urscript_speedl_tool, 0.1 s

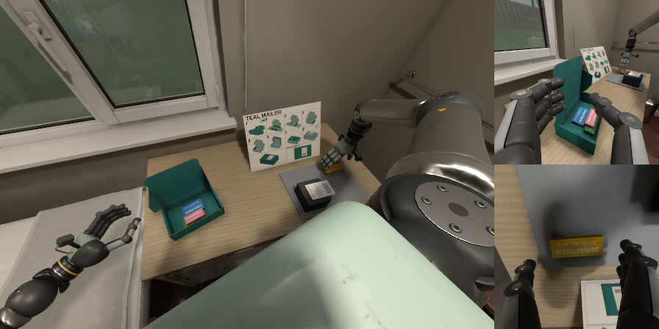R 462 693 561, 0 100 0, -95 0 -30, 126, tips 0 -75 145, 23 74 147, 0 74 147, -23 74 147. L -363 520 199, 54 8 84, 84 7 -54, 38, tips 0 29 145, 23 -28 147, 0 -27 146, -23 -27 147. Base. Head -30 52. Camera 775, 0 79 61, 100 0 0

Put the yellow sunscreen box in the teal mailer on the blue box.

speedl(in_tool([-0.002, -0.001, 0.135, 0.00, 0.00, 0.00]), a=5) # right
rq_move(0) # right
set_thumb([0.000, 0.000, 0.000]) # right
set_index([0.000, 0.000, 0.000]) # right
set_middle([0.000, 0.000, 0.000]) # right
set_ring([0.000, 0.000, 0.000]) # right
speedl(in_tool([0.000, 0.000, 0.000, 0.00, 0.00, 0.00]), a=5) # left
rq_move(178) # left
set_thumb([0.000, 0.000, 0.000]) # left
set_index([0.000, 0.000, 0.000]) # left
set_middle([0.000, 0.000, 0.000]) # left
set_ring([0.000, 0.000, 0.000]) # left
set_base([0.000, 0.000, 0.00])
set_head([0.00, 0.00])
